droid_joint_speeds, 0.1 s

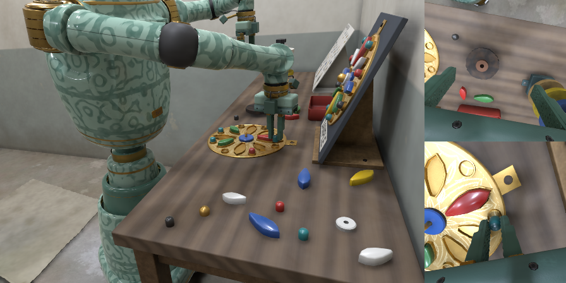R joints 91 -1 -102 62 -119 90 -42, 536 27 42, 0 -1 -100, 98 -18 0, 17. L joints 113 85 -93 132 137 -118 88, 353 359 221, 1 0 -100, 0 100 0, 110. Torso joints 284. Base. Camera 709 -757 388, -40 82 -41, 91 40 -8

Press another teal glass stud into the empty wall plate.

[0.01, 0.01, 0.00, 0.04, -0.01, 0.00, 0.03, 0.93, 0.00, 0.00, 0.00, 0.00, 0.00, 0.00, 0.00, 0.00, 0.000, 0.000, 0.000, 0.00]
